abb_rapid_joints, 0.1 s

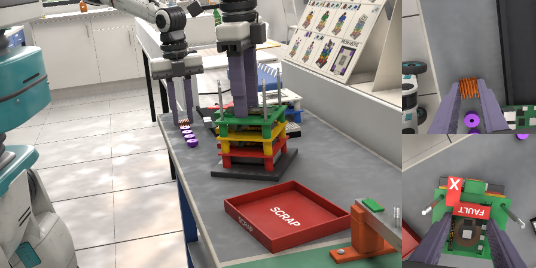R joints 93 -4 -100 55 98 -83 80, 532 43 124, 0 0 -100, 37 93 0, 55. L joints 73 74 -95 115 76 -73 -34, 372 353 21, 0 0 -100, 98 22 0, 27. Torso joints 380. Base. Camera 510 -901 379, -7 95 -30, 99 4 -11
T_ROB_R: MoveAbsJ [92.8,-4.0,-100.4,54.9,98.4,-82.9,79.9], vmax, fine, tool0;
T_ROB_R: g_MoveTo 55.0;
T_ROB_L: MoveAbsJ [73.2,74.0,-95.1,114.8,76.5,-72.6,-34.4], vmax, fine, tool0;
T_ROB_L: g_MoveTo 26.7;
Set_torso [380.4];
Set_base [0.0,0.0,0.0];

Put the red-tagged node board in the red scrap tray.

T_ROB_R: g_MoveTo 15.4;
T_ROB_L: g_MoveTo 62.7;
